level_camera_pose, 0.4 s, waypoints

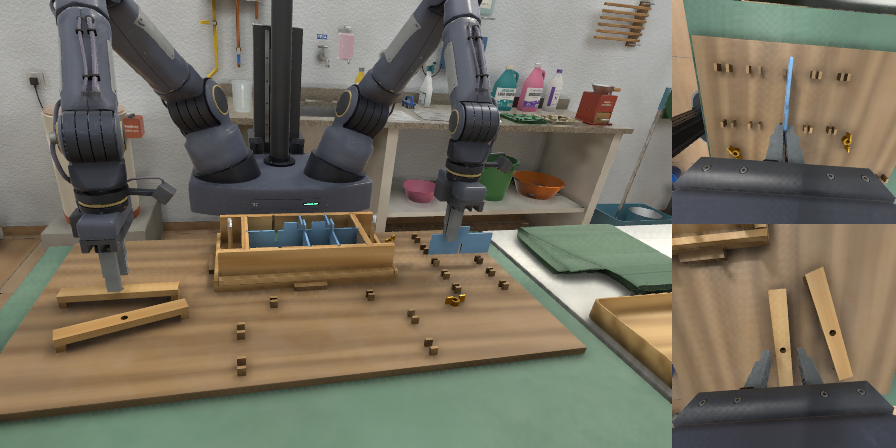R -320 388 562, 0 100 0, 22 0 -98, 36. L 257 366 747, 0 100 -1, 20 0 -98, 3. Base. Camera 452, 3 43 90, 100 -7 0
R420597390500600500522500402036 L564592437500600499520500402003 B500500500

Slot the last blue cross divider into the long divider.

R420597391 L543573436500600500482500402000
